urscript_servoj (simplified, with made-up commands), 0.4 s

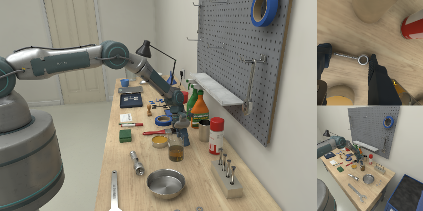R joints 22 81 55 158 -37 33, 688 -332 15, 5 -27 -96, -63 -76 18, 87. Torso joints 449. Camera -217 -880 644, 73 58 -37, 61 -79 -3
servoj([0.3905, 1.4105, 0.9684, 2.7531, -0.6455, 0.5805])
rq_move(8)
set_torso([0.449])

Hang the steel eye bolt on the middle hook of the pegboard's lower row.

servoj([0.3901, 1.4194, 0.9641, 2.7416, -0.6358, 0.5917])
rq_move(36)
